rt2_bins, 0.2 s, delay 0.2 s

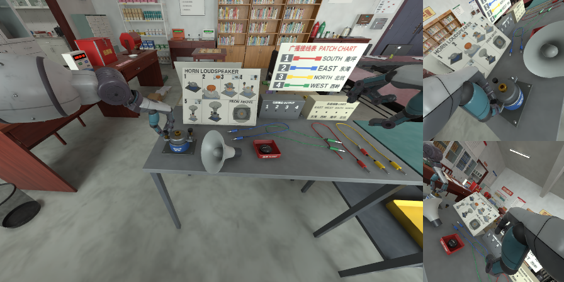R 661 -358 1075, 41 19 -89, 69 57 44, 38, tips 22 18 144, 22 98 145, 9 54 93. L 713 283 897, 0 1 -100, -86 51 0, 14, tips 23 -41 153, 24 -77 154, 4 -73 153. Base. Camera 252 12 1273, 74 11 -66, 14 -99 0

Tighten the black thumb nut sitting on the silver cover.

0 128 128 128 128 128 128 174 128 128 128 128 128 128 128 128 128 128 128 128 128 129 76 254 127 128 128 128 130 127 128 128 128 128 128 128
